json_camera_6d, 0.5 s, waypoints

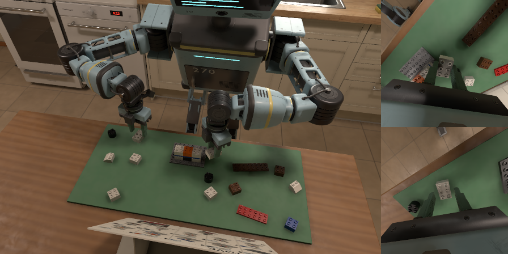R -202 15 1076, -1 69 73, 90 32 -29, 47. L 81 81 971, -1 69 72, 45 65 -61, 31. Base. Camera 843, 1 -69 -72
{"right": {"position": [-0.202, 0.015, 1.076], "rotation": [0.436, -0.650, 0.622, 0.900, 0.325, -0.291], "gripper": 0.047}, "left": {"position": [0.081, 0.081, 0.971], "rotation": [0.895, -0.316, 0.314, 0.445, 0.652, -0.613], "gripper": 0.031}, "base": [0.000, 0.000, 0.000]}

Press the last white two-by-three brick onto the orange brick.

{"right": {"position": [-0.202, 0.015, 1.076], "rotation": [0.436, -0.651, 0.622, 0.900, 0.324, -0.292], "gripper": 0.047}, "left": {"position": [0.018, 0.060, 0.972], "rotation": [0.988, 0.117, -0.098, -0.153, 0.715, -0.683], "gripper": 0.016}, "base": [0.000, 0.000, 0.000]}
